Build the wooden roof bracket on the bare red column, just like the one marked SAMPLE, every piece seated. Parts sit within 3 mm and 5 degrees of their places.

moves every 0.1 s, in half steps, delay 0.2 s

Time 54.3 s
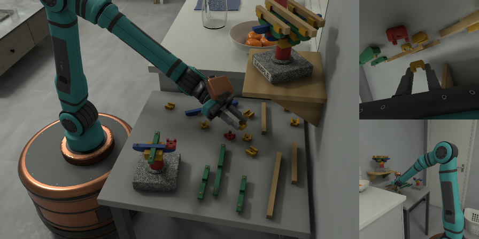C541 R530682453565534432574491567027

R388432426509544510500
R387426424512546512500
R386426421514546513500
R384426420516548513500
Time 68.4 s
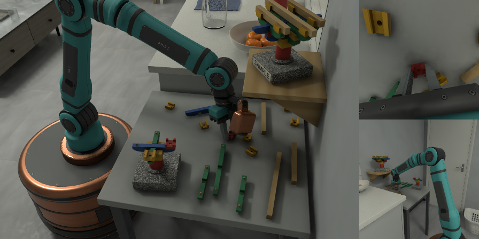C541 R526702461512598483582500557027

R478476532
R479480528
hold
hold
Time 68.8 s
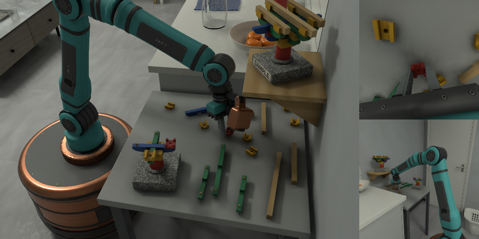C541 R524699464512598483582500557027

hold
hold
R481496509501498498500
R462492512501496498500
R433478504500488496500
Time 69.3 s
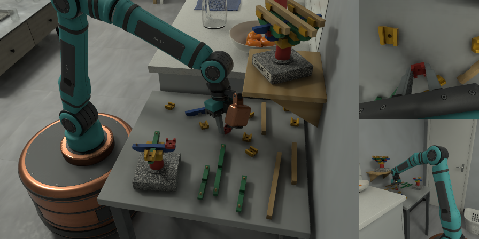C541 R522699466512598483582500557027

R411462489500482496500
R398444468499474497500
R396428454500468500500
R396418443500462500500
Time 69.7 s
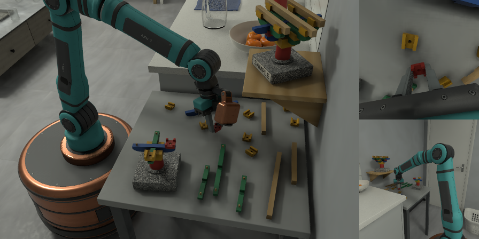C541 R510694465515598484577498564027

R398412439499460502500
R399412436499460502500
R399412436499460502500
R398414433499458502500
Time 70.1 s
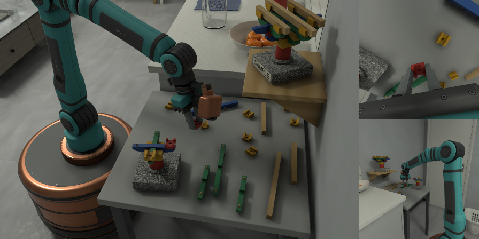C541 R496683456518598488564498577027

R399416431499458502500
R397424426497458501500
R395438421497458503500
R395454414497460501500
